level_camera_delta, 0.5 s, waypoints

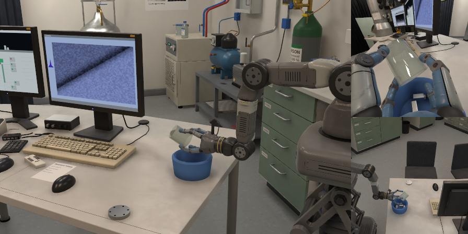R 37 531 1350, -85 3 53, 34 79 50, 95, tips 0 -54 123, 33 0 129, 0 54 123, -34 0 129. Camera 672, 0 31 95, 100 1 0

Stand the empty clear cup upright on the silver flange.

R459497444545482458500t500500500i486500497m500500500r514500497
